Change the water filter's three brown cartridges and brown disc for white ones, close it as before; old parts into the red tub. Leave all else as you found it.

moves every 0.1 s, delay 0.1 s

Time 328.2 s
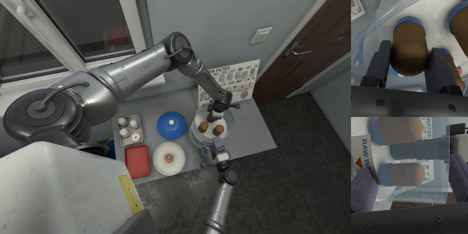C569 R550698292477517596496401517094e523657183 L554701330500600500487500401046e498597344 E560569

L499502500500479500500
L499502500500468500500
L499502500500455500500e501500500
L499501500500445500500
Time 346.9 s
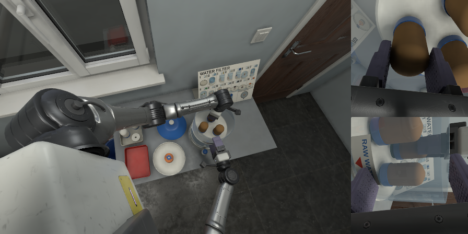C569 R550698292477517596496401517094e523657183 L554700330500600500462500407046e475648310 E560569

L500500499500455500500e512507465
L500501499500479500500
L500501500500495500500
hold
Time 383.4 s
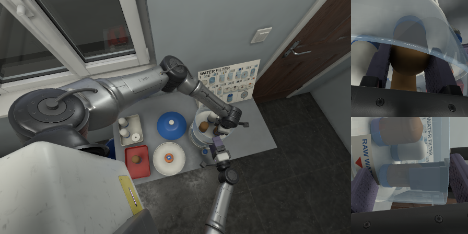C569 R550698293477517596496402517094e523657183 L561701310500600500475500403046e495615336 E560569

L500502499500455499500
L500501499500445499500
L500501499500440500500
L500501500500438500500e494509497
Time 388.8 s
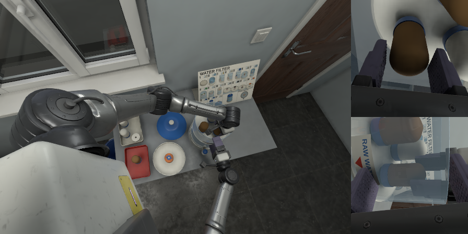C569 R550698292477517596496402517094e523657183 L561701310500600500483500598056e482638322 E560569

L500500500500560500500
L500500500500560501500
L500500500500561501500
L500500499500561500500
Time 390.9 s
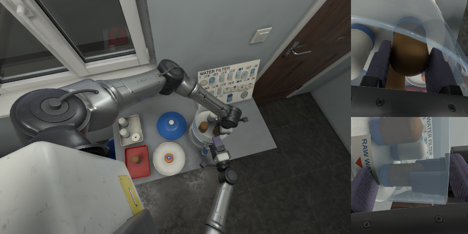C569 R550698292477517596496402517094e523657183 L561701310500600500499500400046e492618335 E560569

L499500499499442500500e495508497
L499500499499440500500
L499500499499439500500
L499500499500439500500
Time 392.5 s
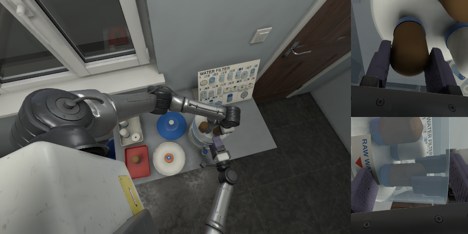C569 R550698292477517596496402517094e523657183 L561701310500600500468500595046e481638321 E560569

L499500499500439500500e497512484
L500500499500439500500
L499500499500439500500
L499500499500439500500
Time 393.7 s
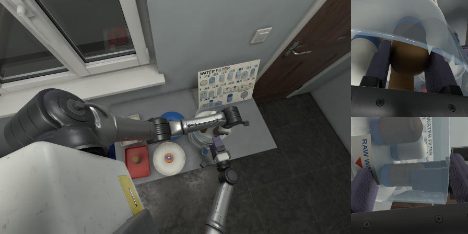C569 R550698292477517596496402517094e523657183 L561700310500600500486500401046e481651290 E560569

hold
hold
L499500499499501500510
hold
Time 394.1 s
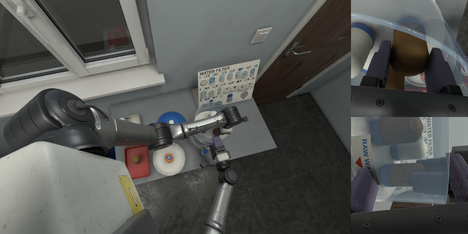C569 R550698292477517596496402517094e523657183 L561700310500600500499500400046e482652288 E560569

hold
hold
L500501500500500500500
hold
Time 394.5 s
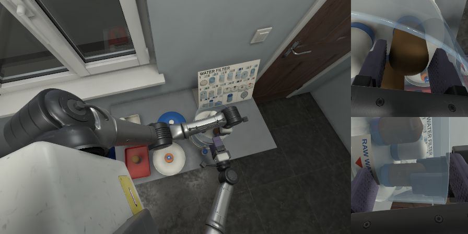C569 R550698292477517596496402517094e523657183 L561700310500600500498500400056e482652288 E560569

L500500500500504500500
L500500500500525500500
L500500500500547500500
L499500500500558500500
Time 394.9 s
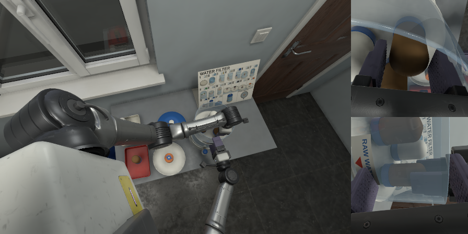C569 R550698292477517596496402517094e523657183 L561701310500600500483500402056e481651290 E560569

L499500500500560500500
L499500499499560500500
L500500499499560500500
L500500500500561500500e499490528
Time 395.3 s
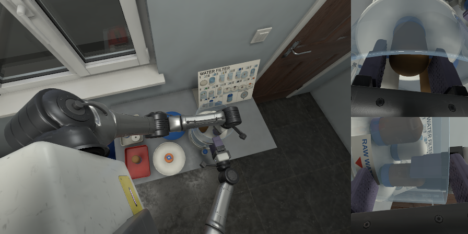C569 R550698292477517596496402517094e523657183 L561701310500600500413500450056e479650300 E560569

L499500500500561500500
L499500500500560500500
L500500499500560500500
L500500499500560500500
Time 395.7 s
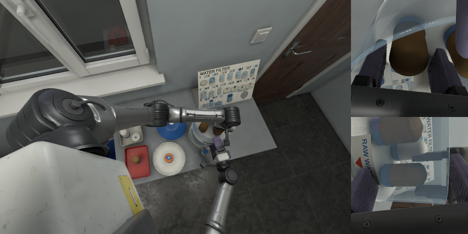C569 R550698292477517596496402517094e523657183 L561700310500600500407500537056e479645311 E560569

L500500500500560501500
L500500500500561501500
L500500500499560500500e505485520
L499501500499560500500
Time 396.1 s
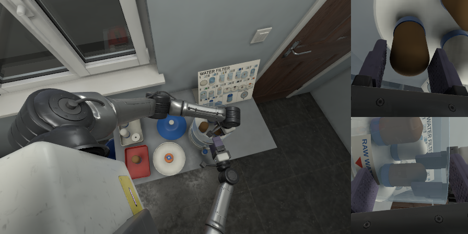C569 R550698292477517596496402517094e523657183 L561700310500600501472499596056e481640319 E560569

L499500500500561500500
L499500499500561500500
L500500499500560500500
L500500500500560500500
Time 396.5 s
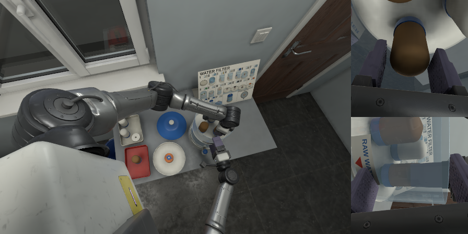C569 R550698292477517596496402517094e523657183 L561700310500600500558500582056e483634326 E560569

L500500499500560500500
L500500500500560500500
L499500500500560500500
L499500500500560500500
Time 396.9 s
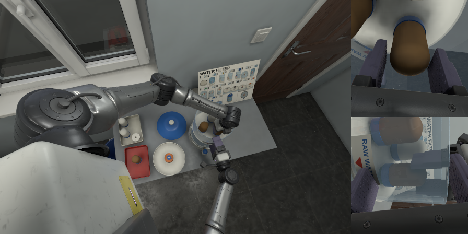C569 R550698292477517596496402517094e523657183 L561700310500600500600500506056e486629330 E560569

L500500499500561500500
L500500499500561500500
L500501500500561500500
L499501500500560501500
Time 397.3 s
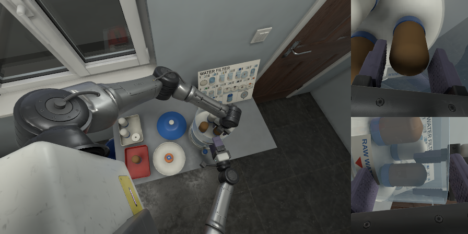C569 R550698292477517596496402517094e523657183 L561700310501600500567500425056e488624333 E560569

L500500500500556500479e508487505
L500500499500536500500
L499500500500513500500
L499500499
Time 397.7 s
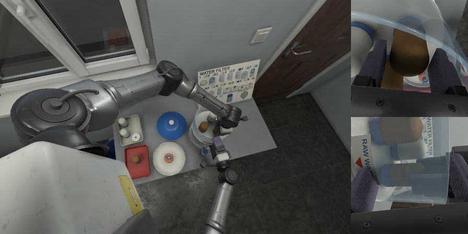C569 R550698292477517596496402517094e523657183 L561701310500600500498500400056e491619335 E560569

hold
hold
L500500499500496500500
L500500499500475500500
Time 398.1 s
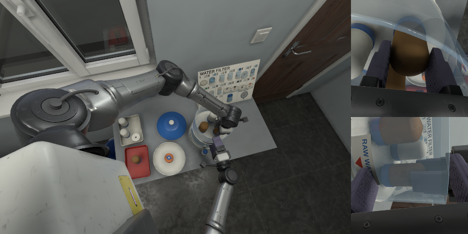C569 R550698292477517596496402517094e523657183 L561701310500600500496500400046e491619335 E560569

L500500499500452500500
L500500499500442500500
L500500499500440500500
L500500500500439500500
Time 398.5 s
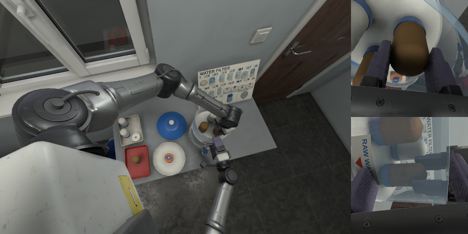C569 R550698292477517596496402517094e523657183 L561701310500600500552500415046e489623334 E560569

L500500500500439500500
L500500500500440500500
L500500500500440500500e494510494
L499500500500439500500
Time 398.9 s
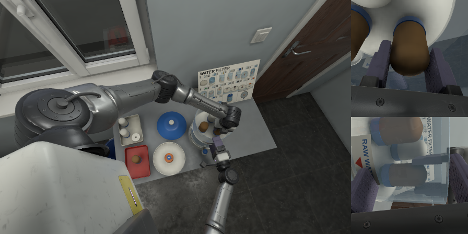C569 R550698292477517596496402517094e523657183 L561701310500600500599500487046e486628331 E560569

L499500500500439500500
L499500500500440500500
L499500500500440500500
L499500499500439500500
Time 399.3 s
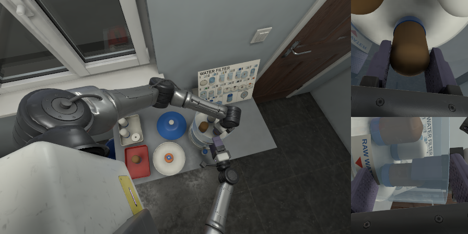C569 R550698292477517596496402517094e523657183 L561700310500600500572500570046e484633327 E560569

L499500499500439500500
L499500499500440500500
L499500499500440500500e496511486
L499500499500440500500
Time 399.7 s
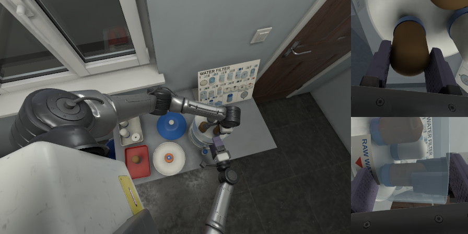C569 R550698292477517596496402517094e523657183 L561700310500600500489500599046e481639321 E560569

L499500499500439500500
L499500499500439500500
L499500498500440500500
L499500498500440500500
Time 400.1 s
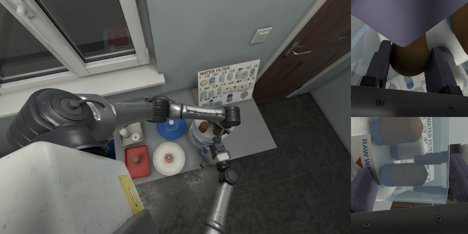C569 R550698292477517596496402517094e523657183 L561700310500600500415500553046e480644313 E560569

L500500498500440500500e500510479
L500500498500439500500
L500500498500440500500
L500500498500440500500
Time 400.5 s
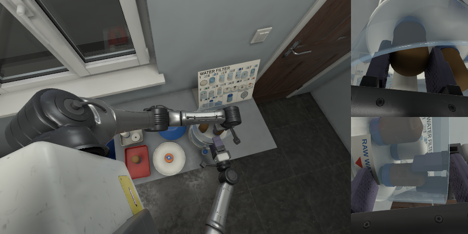C569 R550698292477517596496401517094e523657183 L561700310500600500406500467046e479648304 E560569

L500500498500440500500
L500500498500439500500e505504474
L501500499500443499500e508503468
L500500499500465500500
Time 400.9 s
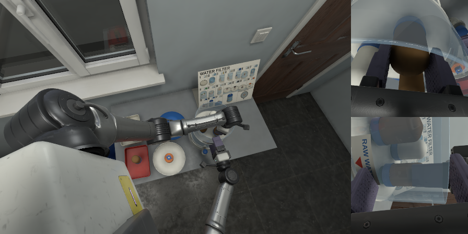C569 R550698292477517596496402517094e523657183 L561700310500600500467500405046e481651292 E560569

L500500498500488500500
hold
hold
L500497499
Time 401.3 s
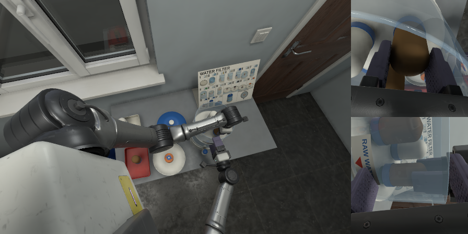C569 R550698292477517596496402517094e523657183 L561700310500600500498500400046e482652285 E560569

L500495499
L500496499
hold
hold
